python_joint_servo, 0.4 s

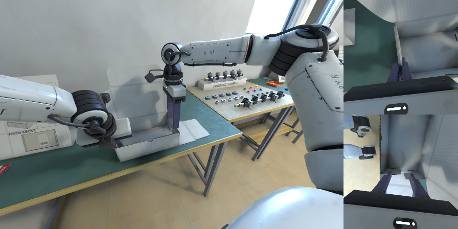R joints 128 43 -123 90 -62 86 -38, 486 -264 88, -1 0 -100, 97 -24 -1, 64. L joints 135 -3 -132 97 -70 42 74, 513 -31 36, 44 -9 -89, -20 -98 0, 9. Torso joints 194. Base. Head -32 33. Camera 144 -46 384, 71 -44 -55, -53 -85 0
right.servo_j([2.241, 0.743, -2.147, 1.578, -1.087, 1.499, -0.658])
right.gripper.move(0.064)
left.servo_j([2.360, -0.045, -2.311, 1.697, -1.220, 0.725, 1.284])
left.gripper.move(0.009)
torso.move(0.194)
base.move(0.000, 0.000, 0.000)
head.move(-0.554, 0.581)

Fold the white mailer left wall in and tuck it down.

right.servo_j([2.223, 0.749, -2.159, 1.592, -1.106, 1.467, -0.657])
right.gripper.move(0.066)
left.servo_j([2.357, -0.051, -2.312, 1.693, -1.220, 0.725, 1.285])
left.gripper.move(0.007)
torso.move(0.193)
